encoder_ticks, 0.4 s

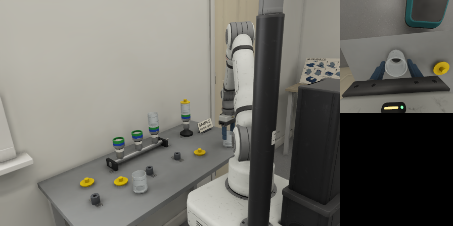R joints 40 32 113 0 35 -48, 433 -313 62, 0 0 -100, -15 99 0, 61. Torso joints 476. Base. Camera -382 613 585, 78 -54 -30, -58 -81 -6
2502,2411,3332,2043,2450,1502,61,476,0,0,2048

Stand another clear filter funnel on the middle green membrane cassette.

2502,2412,3332,2043,2449,1502,53,476,0,0,2048
